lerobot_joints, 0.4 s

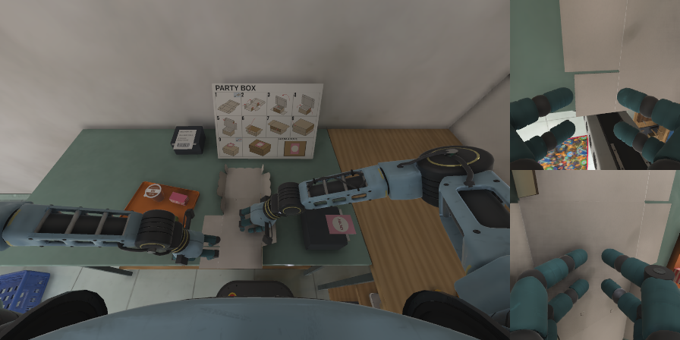R joints 75 31 -118 110 65 -31 -3, 337 27 22, -1 54 -84, -1 84 54, 13, tips 19 -15 131, 19 14 131, -19 14 131, -19 -15 131. L joints 77 65 -125 140 -130 53 -5, 245 156 35, 0 -24 -97, 2 -97 24, 36, tips 18 26 111, 19 -26 111, -19 -27 111, -19 26 111. Torso joints 745. Base. Head 0 54. Camera 123 1 635, 58 0 -81, 0 -100 0
{"right_j1.pos": 75.3, "right_j2.pos": 31.1, "right_j3.pos": -117.6, "right_j4.pos": 110.2, "right_j5.pos": 65.3, "right_j6.pos": -30.6, "right_j7.pos": -3.3, "right_grip.pos": 12, "right_thumb_x.pos": 18.5, "right_thumb_y.pos": -14.9, "right_thumb_z.pos": 131.0, "right_index_x.pos": 18.6, "right_index_y.pos": 14.4, "right_index_z.pos": 131.1, "right_middle_x.pos": -18.6, "right_middle_y.pos": 14.4, "right_middle_z.pos": 130.8, "right_ring_x.pos": -18.6, "right_ring_y.pos": -14.8, "right_ring_z.pos": 131.2, "left_j1.pos": 77.4, "left_j2.pos": 65.3, "left_j3.pos": -124.8, "left_j4.pos": 139.6, "left_j5.pos": -130.2, "left_j6.pos": 53.0, "left_j7.pos": -4.6, "left_grip.pos": 33, "left_thumb_x.pos": 18.5, "left_thumb_y.pos": 26.3, "left_thumb_z.pos": 110.7, "left_index_x.pos": 18.6, "left_index_y.pos": -26.3, "left_index_z.pos": 110.6, "left_middle_x.pos": -18.6, "left_middle_y.pos": -26.8, "left_middle_z.pos": 111.2, "left_ring_x.pos": -18.6, "left_ring_y.pos": 26.2, "left_ring_z.pos": 110.5, "t1.pos": 744.8, "forward.pos": 0.0, "left.pos": 0.0, "turn_left.pos": 0.0, "pan.pos": 0.0, "tilt.pos": 54.4}

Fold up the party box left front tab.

{"right_j1.pos": 74.8, "right_j2.pos": 30.5, "right_j3.pos": -117.8, "right_j4.pos": 109.2, "right_j5.pos": 65.5, "right_j6.pos": -30.2, "right_j7.pos": -3.7, "right_grip.pos": 19, "right_thumb_x.pos": 18.5, "right_thumb_y.pos": -23.1, "right_thumb_z.pos": 133.2, "right_index_x.pos": 18.6, "right_index_y.pos": 14.1, "right_index_z.pos": 131.2, "right_middle_x.pos": -18.6, "right_middle_y.pos": 14.7, "right_middle_z.pos": 130.9, "right_ring_x.pos": -18.6, "right_ring_y.pos": -22.8, "right_ring_z.pos": 134.2, "left_j1.pos": 76.1, "left_j2.pos": 67.2, "left_j3.pos": -125.0, "left_j4.pos": 140.3, "left_j5.pos": -131.3, "left_j6.pos": 52.0, "left_j7.pos": -5.7, "left_grip.pos": 32, "left_thumb_x.pos": 18.5, "left_thumb_y.pos": 26.5, "left_thumb_z.pos": 110.6, "left_index_x.pos": 18.6, "left_index_y.pos": -26.5, "left_index_z.pos": 110.6, "left_middle_x.pos": -18.6, "left_middle_y.pos": -27.5, "left_middle_z.pos": 110.6, "left_ring_x.pos": -18.6, "left_ring_y.pos": 26.7, "left_ring_z.pos": 110.5, "t1.pos": 744.5, "forward.pos": -0.1, "left.pos": 0.0, "turn_left.pos": 0.0, "pan.pos": 0.1, "tilt.pos": 54.3}
